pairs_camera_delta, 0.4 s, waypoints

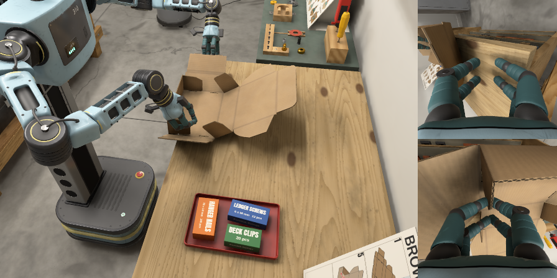R -65 -52 1101, 47 49 73, 7 -85 52, 0, tips 18 -4 130, 19 8 131, -19 8 131, -19 0 126. L 7 -333 1401, -5 100 2, 21 -1 98, 23, tips 19 20 131, 19 -20 131, -19 -20 130, -19 20 131. Base. Camera 1675, -2 -69 -73

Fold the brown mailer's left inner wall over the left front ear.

R: position x=+0 y=+4 z=+4 rotation rx=+0.1 ry=+0.0 rz=+0.1 grip=+1 thumb thumb_x=+1 thumb_y=+17 thumb_z=-8 index index_x=-2 index_y=-35 index_z=-27 middle middle_x=+0 middle_y=-33 middle_z=-23 ring ring_x=+0 ring_y=+22 ring_z=-15 | L: position x=-8 y=+8 z=-54 rotation rx=-0.4 ry=-0.1 rz=+0.0 grip=+3 thumb thumb_x=+0 thumb_y=+2 thumb_z=+0 index index_x=+0 index_y=-2 index_z=+0 middle middle_x=+0 middle_y=-1 middle_z=+0 ring ring_x=+0 ring_y=+1 ring_z=+0 | base forward=+0 left=+0 turn_left=+0.0
